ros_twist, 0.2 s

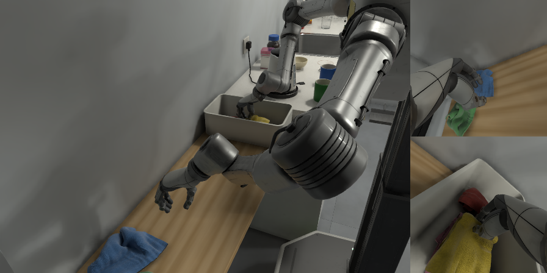R 501 -255 53, -7 0 -100, 100 -7 -7, 0, tips 18 45 133, 24 61 136, 6 61 135, -11 55 132. L 499 450 173, 7 1 -100, -96 -26 -7, 32, tips 15 -27 134, 25 -75 135, 7 -75 135, -11 -75 131. Camera 139 1014 818, 35 -77 -54, -92 -38 -6

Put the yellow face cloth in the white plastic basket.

right_twist: {linear: {x: 0.004, y: 0.001, z: -0.003}, angular: {x: 0.00, y: 0.00, z: 0.00}}
right_gripper: {position: 0.000}
right_thumb: {thumb_x: 0.000, thumb_y: -0.009, thumb_z: 0.005}
right_index: {index_x: 0.003, index_y: 0.007, index_z: 0.002}
right_middle: {middle_x: 0.000, middle_y: 0.000, middle_z: 0.000}
right_ring: {ring_x: 0.000, ring_y: 0.000, ring_z: 0.000}
left_twist: {linear: {x: 0.000, y: 0.000, z: 0.000}, angular: {x: 0.00, y: 0.00, z: 0.00}}
left_gripper: {position: 0.032}
left_thumb: {thumb_x: 0.000, thumb_y: 0.000, thumb_z: 0.000}
left_index: {index_x: 0.000, index_y: 0.000, index_z: 0.000}
left_middle: {middle_x: 0.000, middle_y: 0.000, middle_z: 0.000}
left_ring: {ring_x: 0.000, ring_y: 0.000, ring_z: 0.000}
